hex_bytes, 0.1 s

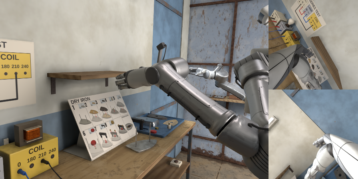R 428 57 1506, -90 5 -44, -44 -21 88, 104, tips 9 -10 133, 25 112 135, 7 113 135, -11 113 131. L -4 54 823, -10 7 99, 95 -30 12, 104, tips 9 10 133, 25 -112 135, 6 -113 135, -11 -113 131. Base. Camera 448, 0 13 99, 100 -3 0

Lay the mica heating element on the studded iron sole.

7E68218188008008000008008008008008008008008008008008008007FA7D981D8027F87F90008008008008008008008008008008008008008F884787D
